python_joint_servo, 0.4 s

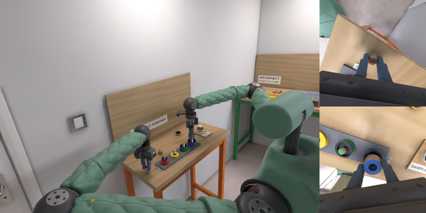R joints 113 48 -99 122 -73 89 -140, 625 -158 86, 0 -1 -100, 54 -84 1, 43. L joints 114 54 -106 123 -77 85 -4, 635 217 38, 0 0 -100, 94 34 0, 21. Torso joints 482. Base. Camera -60 674 673, 72 -61 -33, -67 -74 -9
right.servo_j([1.976, 0.844, -1.735, 2.128, -1.279, 1.555, -2.448])
right.gripper.move(0.043)
left.servo_j([1.986, 0.941, -1.852, 2.141, -1.340, 1.487, -0.071])
left.gripper.move(0.021)
torso.move(0.482)
base.move(0.000, 0.000, 0.000)

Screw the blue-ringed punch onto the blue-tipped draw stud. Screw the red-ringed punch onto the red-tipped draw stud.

right.servo_j([1.950, 0.845, -1.753, 2.141, -1.313, 1.529, -2.440])
right.gripper.move(0.033)
left.servo_j([2.063, 0.859, -1.884, 2.132, -1.272, 1.461, 0.805])
left.gripper.move(0.000)
torso.move(0.485)
